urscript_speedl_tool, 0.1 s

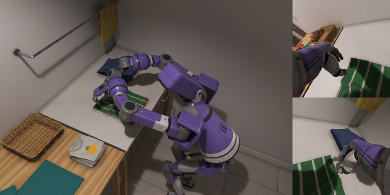R -141 1104 1349, -3 100 -7, -28 6 96, 37, tips 15 21 124, 21 73 125, 4 73 125, -13 73 122. L -244 1104 1131, 3 100 7, 92 -6 39, 36, tips 15 -22 124, 21 -73 125, 4 -73 126, -13 -73 122. Base. Camera 2032, 4 69 72, 100 -5 0

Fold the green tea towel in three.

speedl(in_tool([0.027, 0.015, 0.000, -0.18, -0.21, -0.48]), a=5) # right
rq_move(155) # right
set_thumb([0.000, 0.000, 0.000]) # right
set_index([0.000, 0.012, 0.000]) # right
set_middle([0.000, 0.000, 0.000]) # right
set_ring([0.000, 0.000, 0.000]) # right
speedl(in_tool([0.032, -0.013, -0.002, 0.16, -0.15, 0.49]), a=5) # left
rq_move(154) # left
set_thumb([0.000, 0.000, 0.000]) # left
set_index([0.000, 0.000, 0.000]) # left
set_middle([0.000, -0.010, 0.000]) # left
set_ring([0.000, 0.000, 0.000]) # left
set_base([0.000, 0.000, 0.00])
